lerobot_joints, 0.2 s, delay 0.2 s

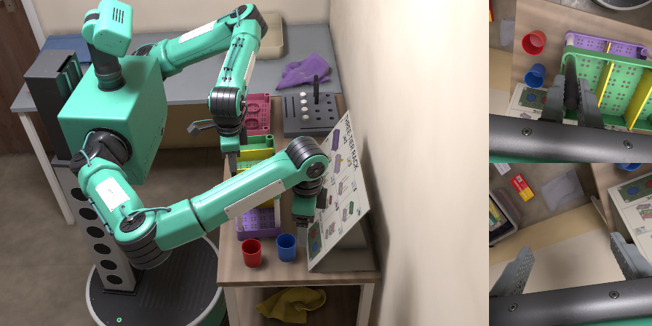R joints 114 52 -96 80 -78 105 -147, 636 -396 338, -1 0 -100, 6 100 0, 88. L joints 118 -4 -91 89 117 -87 104, 427 -174 312, 0 0 -100, -20 98 0, 15. Torso joints 567. Base. Camera 677 -1195 1269, -15 72 -67, 99 15 -7
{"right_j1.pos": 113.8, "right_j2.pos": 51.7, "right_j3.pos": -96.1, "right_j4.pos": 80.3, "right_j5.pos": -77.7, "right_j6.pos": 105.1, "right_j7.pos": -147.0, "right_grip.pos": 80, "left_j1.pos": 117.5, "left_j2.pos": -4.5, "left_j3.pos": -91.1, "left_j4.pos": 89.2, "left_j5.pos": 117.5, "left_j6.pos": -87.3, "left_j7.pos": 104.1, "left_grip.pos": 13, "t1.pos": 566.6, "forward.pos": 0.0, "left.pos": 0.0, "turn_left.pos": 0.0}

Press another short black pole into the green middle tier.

{"right_j1.pos": 113.7, "right_j2.pos": 51.7, "right_j3.pos": -96.1, "right_j4.pos": 80.2, "right_j5.pos": -77.7, "right_j6.pos": 105.1, "right_j7.pos": -147.1, "right_grip.pos": 80, "left_j1.pos": 116.0, "left_j2.pos": -4.8, "left_j3.pos": -93.5, "left_j4.pos": 90.8, "left_j5.pos": 115.9, "left_j6.pos": -84.4, "left_j7.pos": 104.8, "left_grip.pos": 0, "t1.pos": 566.6, "forward.pos": 0.2, "left.pos": 0.0, "turn_left.pos": 0.0}
